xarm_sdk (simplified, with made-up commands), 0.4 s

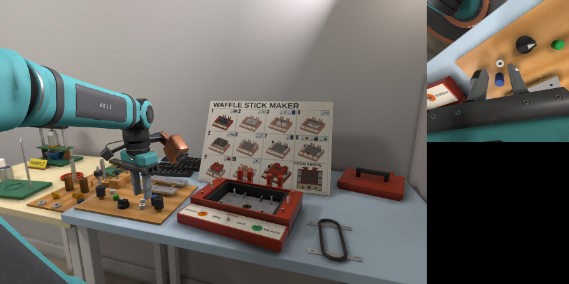R 313 -3 52, 0 -1 -100, 50 86 -1, 37. Camera -349 -310 368, 96 14 -24, 14 -99 -2
arm.set_servo_cartesian([313.4, -3.5, 51.7, -179.3, 0.1, 149.9])
arm.set_gripper_position(287)

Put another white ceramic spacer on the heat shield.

arm.set_servo_cartesian([313.3, 0.4, 35.4, -180.0, -0.1, 150.2])
